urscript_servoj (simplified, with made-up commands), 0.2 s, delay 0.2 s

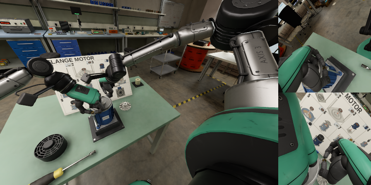R joints -36 141 40 116 76 -43 73, 525 -134 161, -1 0 -100, 99 13 -1, 3, tips 17 33 106, 19 58 108, 7 44 65, -9 42 59, -22 40 54. L joints 82 24 -69 91 104 -81 -52, 436 -46 160, 1 0 -100, 44 90 0, 3, tips 17 -32 106, 18 -58 108, 6 -44 64, -10 -41 57, -22 -41 52. Torso joints 230. Base. Head -33 32. Camera 137 -49 492, 62 -47 -63, -55 -83 8
right: servoj([-0.6355, 2.4668, 0.6905, 2.0284, 1.3207, -0.7475, 1.2815])
right: rq_move(248)
right: set_thumb([0.017, 0.033, 0.106])
right: set_index([0.019, 0.058, 0.108])
right: set_middle([0.007, 0.044, 0.065])
right: set_ring([-0.009, 0.042, 0.059])
right: set_little([-0.022, 0.040, 0.054])
left: servoj([1.4338, 0.4114, -1.1983, 1.5894, 1.8111, -1.4182, -0.9011])
left: rq_move(246)
left: set_thumb([0.017, -0.032, 0.106])
left: set_index([0.018, -0.058, 0.108])
left: set_middle([0.006, -0.044, 0.064])
left: set_ring([-0.010, -0.041, 0.057])
left: set_little([-0.022, -0.041, 0.052])
set_torso([0.230])
set_base([0.000, 0.000, 0.0000])
set_head([-0.5837, 0.5652])

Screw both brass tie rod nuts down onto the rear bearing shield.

right: servoj([-0.7753, 2.2929, 0.8076, 1.9081, 1.7903, -0.5917, 0.1836])
right: rq_move(241)
right: set_thumb([0.018, 0.032, 0.106])
right: set_index([0.018, 0.061, 0.108])
right: set_middle([0.007, 0.044, 0.069])
right: set_ring([-0.009, 0.041, 0.062])
right: set_little([-0.022, 0.040, 0.056])
left: servoj([1.4355, 0.5618, -1.2427, 1.8660, 1.5019, -1.1776, -0.1907])
left: rq_move(243)
left: set_thumb([0.017, -0.033, 0.106])
left: set_index([0.018, -0.061, 0.108])
left: set_middle([0.006, -0.044, 0.070])
left: set_ring([-0.010, -0.039, 0.060])
left: set_little([-0.021, -0.041, 0.054])
set_base([0.000, 0.000, 0.0002])
